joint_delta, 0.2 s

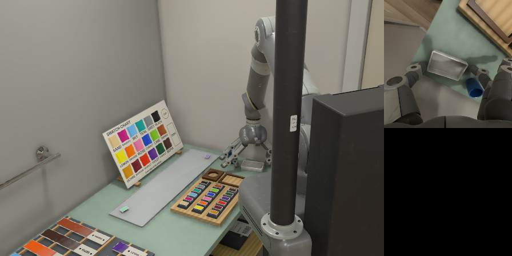R joints 7 51 -3 95 -4 39 -99, 634 -89 28, 1 2 -100, 27 96 2, 105, tips 0 -65 176, 30 122 159, 0 63 178, -30 124 157. Torso joints 772. Base. Camera -659 500 843, 88 -23 -41, -28 -96 -6

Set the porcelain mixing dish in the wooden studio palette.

R500502500499500499500491t500504500i500503497m500496500r500500500
